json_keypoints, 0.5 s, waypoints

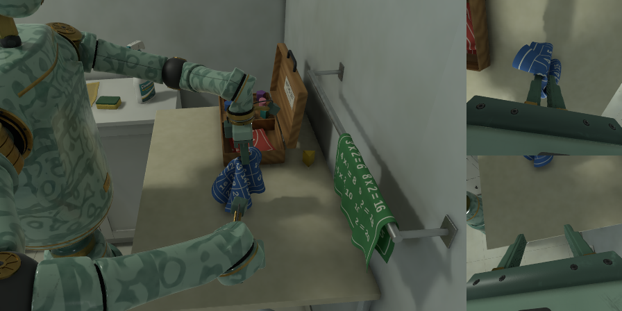R 450 -298 179, 1 58 -82, 100 -1 0, 69. L 512 37 171, 6 -1 -100, -7 -100 0, 11. Base. Camera 437 -788 805, 4 80 -60, 100 -8 -4
{"right": {"points": [449.2, -367.9, 277.3, 405.8, -297.9, 179.3, 494.9, -299.0, 179.6]}, "left": {"points": [505.0, 37.6, 291.0, 511.1, 21.3, 171.3, 513.2, 52.1, 171.2]}, "base": [0.0, 0.0, 0.000]}

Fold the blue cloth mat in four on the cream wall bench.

{"right": {"points": [449.3, -368.0, 277.5, 405.9, -297.9, 179.5, 495.0, -299.0, 179.8]}, "left": {"points": [530.6, 28.2, 266.9, 548.3, 12.7, 148.6, 551.3, 38.0, 148.5]}}
